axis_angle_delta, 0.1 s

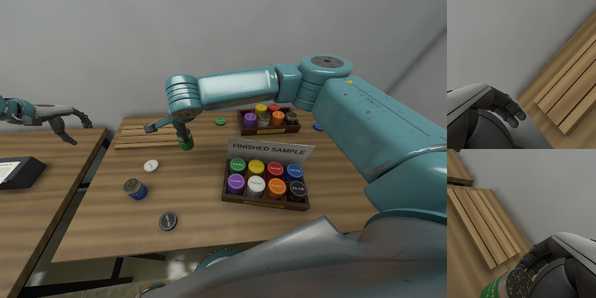R 521 -21 151, 0 1 -100, 100 7 0, 46, tips 15 16 124, 22 77 125, 4 77 125. L 658 316 144, 0 0 -100, -92 38 0, 65, tips 15 -7 125, 22 -87 125, 4 -86 125. Base. Head -20 51. Camera 140 -26 515, 58 -21 -78, -35 -94 0

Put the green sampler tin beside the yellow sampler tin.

right position: 2.2 -5.0 0.6; rotation: -0.01 0.00 1.00 4.5; gripper: 3.1; thumb: 0.1 1.0 -0.1; index: 0.0 -0.5 0.0; middle: 0.0 -0.2 0.0
left position: 0.0 0.0 0.0; gripper: 6.5; thumb: 0.0 0.0 0.0; middle: 0.0 0.0 0.0
base: 0.0 0.0 0.0
